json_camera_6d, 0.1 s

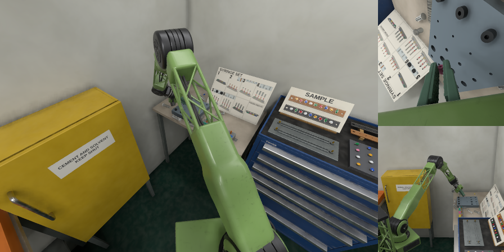R -4 -167 1116, 78 36 51, -62 59 52, 10. Base. Head -5 44. Camera 741, 0 -72 -69
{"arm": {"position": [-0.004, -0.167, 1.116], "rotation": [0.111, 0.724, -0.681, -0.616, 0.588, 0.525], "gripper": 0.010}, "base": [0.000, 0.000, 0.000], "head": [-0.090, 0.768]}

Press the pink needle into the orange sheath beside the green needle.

{"arm": {"position": [0.022, -0.155, 1.093], "rotation": [0.266, 0.570, -0.778, -0.448, 0.787, 0.423], "gripper": 0.000}, "base": [0.000, 0.000, 0.000], "head": [-0.091, 0.768]}
